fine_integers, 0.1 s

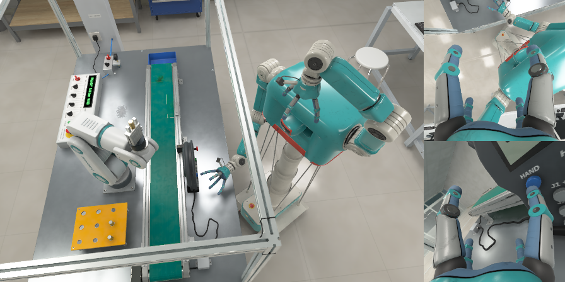R 500 -141 151, 100 5 -3, -3 -10 -99, 126, tips 0 -73 123, 73 0 123, 0 73 123, -73 0 123. L 274 77 851, 0 0 -100, 0 -100 0, 126, tips 0 73 123, 73 0 123, 0 -73 123, -73 0 123. Camera 885 399 1596, -32 -44 -84, -80 60 -1
49993,-14055,15059,-13293,11426,-12242,12610,0,-7329,12296,7277,0,12327,0,7266,12293,-7266,0,12290,27389,7728,85110,31413,-11,-9,12610,0,7273,12311,7280,0,12308,0,-7280,12308,-7280,0,12308

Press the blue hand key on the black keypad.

50910,-14298,15021,-13307,11439,-12221,12610,0,-7318,12267,7303,0,12367,0,7281,12266,-7278,0,12287,27383,7724,85106,31410,-9,-5,12610,0,7273,12311,7280,0,12308,0,-7281,12308,-7280,0,12308
